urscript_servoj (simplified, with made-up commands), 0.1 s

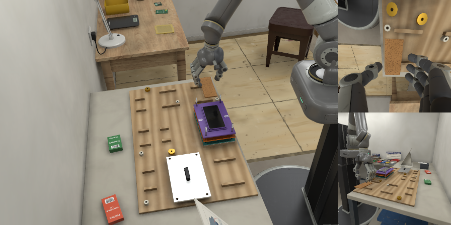R joints 25 28 -5 123 -13 25 -38, 467 -253 77, 8 -14 -99, 99 16 5, 65, tips 0 -45 176, 30 42 178, 0 42 178, -30 43 178. Torso joints 813. Base. Camera 560 1025 966, 6 -76 -65, -100 -2 -7
servoj([0.4293, 0.4822, -0.0884, 2.1474, -0.2304, 0.4416, -0.6686])
rq_move(147)
set_thumb([0.000, -0.045, 0.176])
set_index([0.030, 0.042, 0.178])
set_middle([0.000, 0.042, 0.178])
set_ring([-0.030, 0.043, 0.178])
set_torso([0.813])
set_base([0.000, 0.000, 0.0000])

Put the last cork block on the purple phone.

servoj([0.4301, 0.4947, -0.0882, 2.1463, -0.2276, 0.4288, -0.6642])
rq_move(146)
set_index([0.030, 0.044, 0.178])
set_middle([0.000, 0.044, 0.178])
set_ring([-0.030, 0.044, 0.178])
